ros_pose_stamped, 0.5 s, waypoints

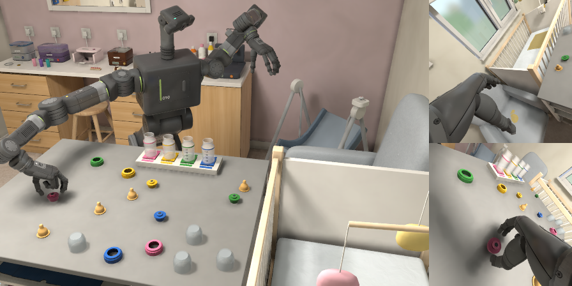R 406 -606 40, 0 0 -100, 13 99 0, 54, tips 15 12 124, 23 81 125, 6 82 125, -10 40 66, -21 39 60. L 400 286 347, 17 4 -98, -96 -20 -17, 96, tips 15 12 123, 21 -106 124, 4 -106 125, -13 -107 122, -28 -104 102. Base. Camera 1711 -570 848, -79 38 -47, 44 90 -2
right_pose: {position: {x: 0.4062, y: -0.6060, z: 0.0399}, orientation: {x: 0.066, y: 0.998, z: 0.002, w: 0.001}}
right_gripper: {position: 0.0539}
right_thumb: {thumb_x: 0.0147, thumb_y: 0.0124, thumb_z: 0.1240}
right_index: {index_x: 0.0233, index_y: 0.0809, index_z: 0.1251}
right_middle: {middle_x: 0.0062, middle_y: 0.0817, middle_z: 0.1250}
right_ring: {ring_x: -0.0099, ring_y: 0.0404, ring_z: 0.0657}
right_little: {little_x: -0.0211, little_y: 0.0387, little_z: 0.0598}
left_pose: {position: {x: 0.4003, y: 0.2865, z: 0.3468}, orientation: {x: -0.774, y: 0.627, z: -0.055, w: 0.068}}
left_gripper: {position: 0.0960}
left_thumb: {thumb_x: 0.0150, thumb_y: 0.0120, thumb_z: 0.1231}
left_index: {index_x: 0.0211, index_y: -0.1056, index_z: 0.1242}
left_middle: {middle_x: 0.0040, middle_y: -0.1062, middle_z: 0.1253}
left_ring: {ring_x: -0.0126, ring_y: -0.1069, ring_z: 0.1215}
left_little: {little_x: -0.0282, little_y: -0.1044, little_z: 0.1022}
base: {forward: 0.0000, left: 0.0000, turn_left: 0.000}

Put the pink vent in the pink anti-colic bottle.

right_pose: {position: {x: 0.4063, y: -0.6065, z: 0.0222}, orientation: {x: 0.066, y: 0.998, z: 0.002, w: 0.002}}
right_gripper: {position: 0.0378}
right_thumb: {thumb_x: 0.0148, thumb_y: 0.0201, thumb_z: 0.1240}
right_index: {index_x: 0.0233, index_y: 0.0721, index_z: 0.1251}
right_middle: {middle_x: 0.0062, middle_y: 0.0718, middle_z: 0.1250}
right_ring: {ring_x: -0.0099, ring_y: 0.0405, ring_z: 0.0657}
right_little: {little_x: -0.0208, little_y: 0.0387, little_z: 0.0599}
left_pose: {position: {x: 0.4005, y: 0.2865, z: 0.3467}, orientation: {x: -0.774, y: 0.627, z: -0.055, w: 0.068}}
base: {forward: 0.0000, left: 0.0001, turn_left: 0.000}
